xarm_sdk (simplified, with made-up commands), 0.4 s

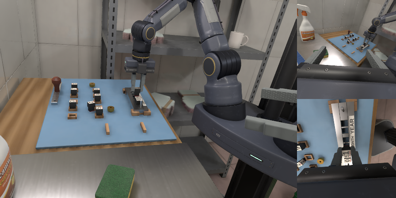R 288 -410 77, 0 0 -100, -90 43 0, 23. L 419 97 262, 22 -96 -18, -96 -25 15, 110. Base. Camera 813 219 416, -62 -66 -42, -76 64 12
right.set_servo_cartesian([288.4, -409.6, 76.6, -179.8, 0.0, -115.2])
right.set_gripper_position(176)
left.set_servo_cartesian([418.8, 96.9, 262.0, 140.5, -76.5, -36.5])
left.set_gripper_position(850)
base.move(0.0, 0.0, 0.0)

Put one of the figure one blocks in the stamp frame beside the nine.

right.set_servo_cartesian([288.7, -409.2, 71.5, -179.8, 0.0, -115.2])
right.set_gripper_position(139)
left.set_servo_cartesian([418.7, 96.9, 262.0, 140.6, -76.5, -36.6])
base.move(-0.1, 0.1, 0.0)
